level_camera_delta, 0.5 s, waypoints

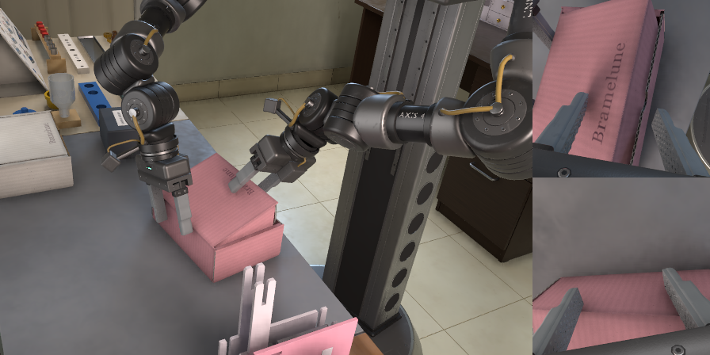R -105 609 803, 22 95 -22, -59 31 75, 80. L 27 563 866, -55 82 16, 72 38 58, 65. Base. Camera 668, 5 53 85, 99 -10 0

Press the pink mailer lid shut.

R500500500 L506509504504500494499 B500500500
